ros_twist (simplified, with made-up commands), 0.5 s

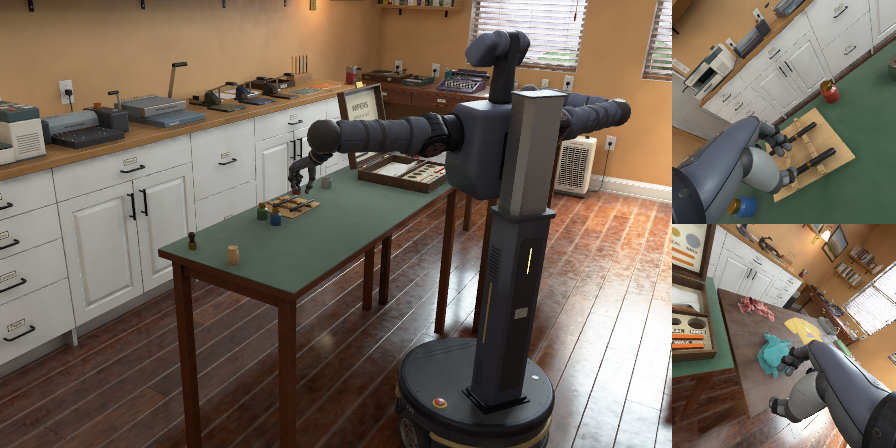R 520 -398 983, 17 -3 -98, 97 -16 18, 39, tips 15 20 124, 24 74 126, 7 74 125, -10 40 66, -21 39 59. L 445 481 860, 7 4 -100, -81 -58 -8, 23, tips 15 -28 124, 24 -66 125, 7 -65 125, -10 -40 67, -22 -39 59. Base. Camera -1413 1160 1510, 85 -37 -37, -39 -92 3

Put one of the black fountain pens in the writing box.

right_twist: {linear: {x: 0.000, y: 0.000, z: 0.000}, angular: {x: 0.00, y: 0.00, z: 0.00}}
right_gripper: {position: 0.039}
right_thumb: {thumb_x: 0.000, thumb_y: 0.000, thumb_z: 0.000}
right_index: {index_x: 0.000, index_y: 0.000, index_z: 0.000}
right_middle: {middle_x: 0.000, middle_y: 0.000, middle_z: 0.000}
right_ring: {ring_x: 0.000, ring_y: 0.000, ring_z: 0.000}
right_little: {little_x: 0.000, little_y: 0.000, little_z: 0.000}
left_twist: {linear: {x: 0.000, y: 0.003, z: -0.043}, angular: {x: -0.01, y: 0.05, z: -0.02}}
left_gripper: {position: 0.023}
left_thumb: {thumb_x: 0.000, thumb_y: 0.000, thumb_z: 0.000}
left_index: {index_x: 0.000, index_y: 0.000, index_z: 0.000}
left_middle: {middle_x: 0.000, middle_y: 0.000, middle_z: 0.000}
left_ring: {ring_x: 0.000, ring_y: 0.000, ring_z: 0.000}
left_little: {little_x: 0.000, little_y: 0.000, little_z: 0.000}
cmd_vel: {linear: {x: 0.000, y: 0.000}, angular: {z: 0.000}}
